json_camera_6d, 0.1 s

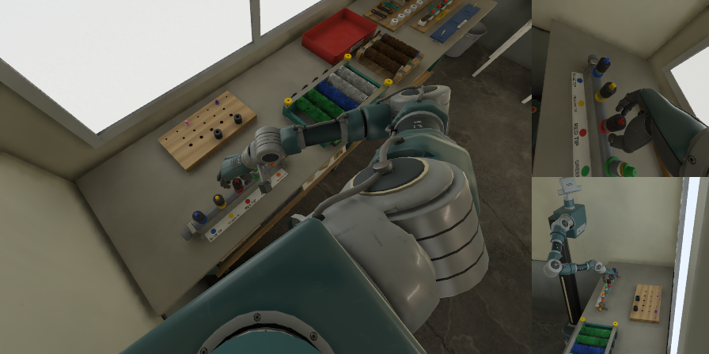R -94 19 691, 0 39 92, -100 9 -4, 44, tips 15 17 124, 24 77 125, 7 76 126, -10 40 66, -21 39 59. Base. Head -34 66. Camera 753, 0 -40 -91
{"arm": {"position": [-0.094, 0.019, 0.691], "rotation": [0.094, 0.918, -0.384, -0.996, 0.087, -0.036], "gripper": 0.044, "thumb": [0.015, 0.017, 0.124], "index": [0.024, 0.077, 0.125], "middle": [0.007, 0.076, 0.126], "ring": [-0.010, 0.040, 0.066], "little": [-0.021, 0.039, 0.059]}, "base": [0.000, 0.000, 0.000], "head": [-0.602, 1.151]}

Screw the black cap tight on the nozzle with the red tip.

{"arm": {"position": [-0.095, 0.019, 0.691], "rotation": [0.401, 0.841, -0.363, -0.916, 0.366, -0.163], "gripper": 0.044, "thumb": [0.015, 0.018, 0.124], "index": [0.024, 0.076, 0.125], "middle": [0.007, 0.076, 0.126], "ring": [-0.010, 0.040, 0.066], "little": [-0.021, 0.039, 0.059]}, "base": [0.000, 0.000, 0.000], "head": [-0.602, 1.151]}
